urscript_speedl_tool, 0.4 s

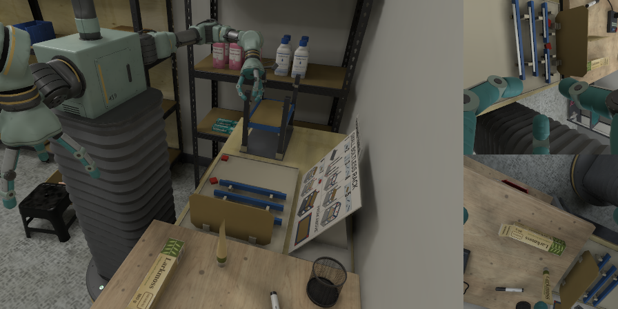R -344 363 445, 0 100 0, 39 0 92, 142, tips 0 -82 147, 71 41 147, -71 41 147. L 91 451 1059, -1 70 -72, 24 -69 -68, 41, tips 0 28 147, 25 -14 147, -25 -14 147. Base. Camera 781, 2 57 82, 100 -3 0

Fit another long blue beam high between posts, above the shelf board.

speedl(in_tool([-0.001, -0.001, 0.001, 0.00, 0.00, 0.00]), a=5) # right
rq_move(0) # right
set_thumb([0.000, 0.000, 0.000]) # right
set_index([0.000, 0.000, 0.000]) # right
set_middle([0.000, 0.000, 0.000]) # right
speedl(in_tool([0.030, 0.018, 0.274, 0.49, -0.10, 0.57]), a=5) # left
rq_move(182) # left
set_thumb([0.000, 0.000, 0.000]) # left
set_index([0.000, 0.000, 0.000]) # left
set_middle([0.000, 0.000, 0.000]) # left
set_base([0.000, 0.000, 0.000])
